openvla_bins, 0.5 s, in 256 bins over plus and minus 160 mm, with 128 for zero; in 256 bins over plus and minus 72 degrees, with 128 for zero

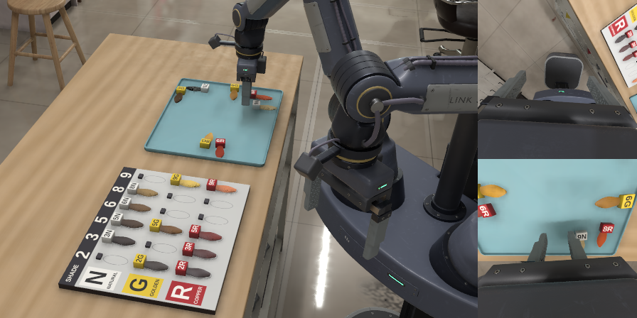R 20 -163 1631, -4 81 59, 10 -59 80, 36. L 142 92 884, -3 80 60, -59 -50 64, 110. Camera 1748, 3 -80 -59

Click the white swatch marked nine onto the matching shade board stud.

148 115 161 128 127 128 84 128 128 128 128 128 128 255
